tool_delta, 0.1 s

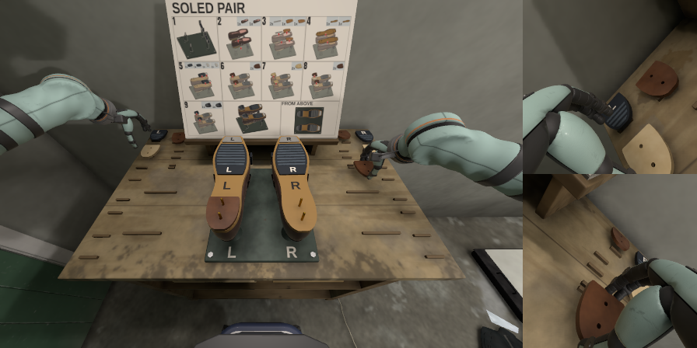R 305 372 338, 0 100 -1, 14 1 99, 56, tips 13 7 104, 17 74 105, 3 76 105. L -385 349 452, 0 100 0, -1 0 -100, 72, tips 13 3 104, 18 -82 105, 3 -82 105. Base. Head 0 33. Camera 420, 0 77 64, 100 0 0

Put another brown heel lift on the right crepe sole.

R501499473502503501485t501515499i500489500m500495500 L505506481500500502501t500501500i500499500m500499500 E499499
